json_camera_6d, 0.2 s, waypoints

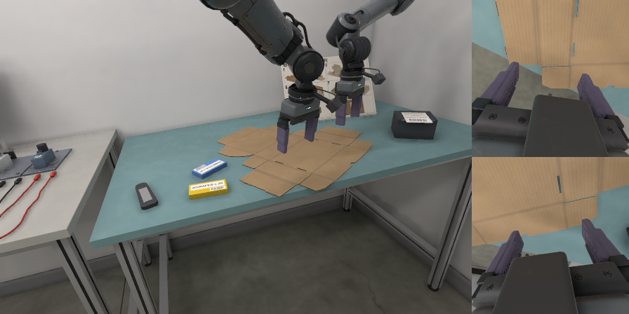R 374 -133 861, 10 90 43, 72 -36 59, 94. L 167 -42 713, 2 83 55, 82 -33 46, 94. Base. Camera 408, -10 -90 -43
{"right": {"position": [0.374, -0.133, 0.861], "rotation": [-0.682, -0.255, 0.685, 0.725, -0.360, 0.588], "gripper": 0.094}, "left": {"position": [0.167, -0.042, 0.713], "rotation": [-0.566, -0.444, 0.695, 0.824, -0.328, 0.462], "gripper": 0.094}, "base": [0.000, 0.000, 0.000]}

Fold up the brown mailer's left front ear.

{"right": {"position": [0.374, -0.133, 0.860], "rotation": [-0.687, -0.262, 0.677, 0.722, -0.351, 0.596], "gripper": 0.094}, "left": {"position": [0.170, -0.031, 0.693], "rotation": [-0.624, -0.365, 0.691, 0.779, -0.356, 0.516], "gripper": 0.094}, "base": [0.000, 0.000, 0.000]}
